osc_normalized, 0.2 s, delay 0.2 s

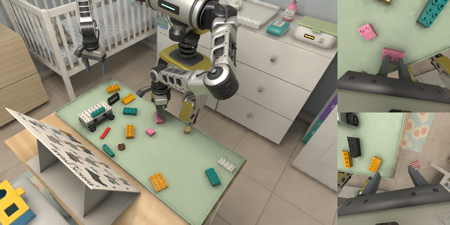R 350 -245 113, 0 0 -100, 50 -87 0, 76. L 280 132 52, 0 0 -100, -57 -82 0, 24. Base. Camera 789 657 787, -52 -48 -71, -71 71 4

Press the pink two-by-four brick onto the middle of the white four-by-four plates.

[0.000, 0.000, 0.000, 0.000, 0.000, 0.000, -0.37, 0.000, 0.000, 0.000, 0.000, 0.000, 0.000, -0.44, 0.000, 0.000, 0.000]
